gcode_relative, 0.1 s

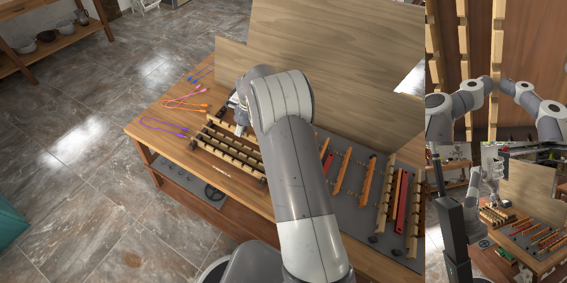R 617 364 117, 10 -1 -99, 99 -7 10, 4, tips 0 -15 175, 30 94 176, 0 13 177, -30 108 170. Base. Camera 4 192 872, 52 28 -81, 48 -88 0

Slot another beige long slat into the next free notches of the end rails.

G91 G1 X-0.2 Y0.3 Z-4.8 A0.0 B0.0 C0.0 S0.0
